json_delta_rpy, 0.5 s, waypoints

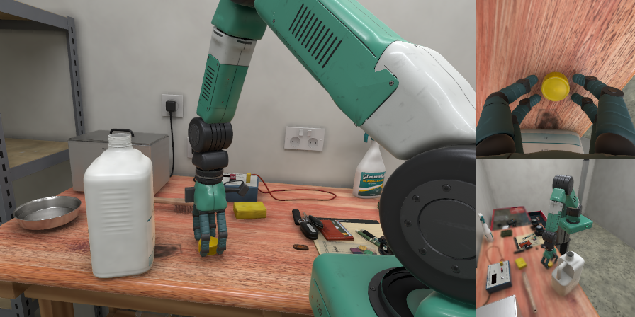R 311 -373 22, 0 0 -100, -29 96 0, 54, tips 18 -35 147, 18 35 147, -18 35 147, -18 -34 147. Camera 269 215 381, -3 -97 -26, -100 2 4

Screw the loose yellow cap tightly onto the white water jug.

{"arm": {"position": {"x": 0.0, "y": 0.0, "z": -5.0}, "rotation": {"roll": -0.1, "pitch": -0.1, "yaw": 0.0}, "grip": 0.36, "thumb": {"thumb_x": 0.0, "thumb_y": 5.0, "thumb_z": 0.0}, "index": {"index_x": 0.0, "index_y": -4.4, "index_z": 0.0}, "middle": {"middle_x": 0.0, "middle_y": -4.4, "middle_z": 0.0}, "ring": {"ring_x": 0.0, "ring_y": 4.1, "ring_z": 0.0}}}
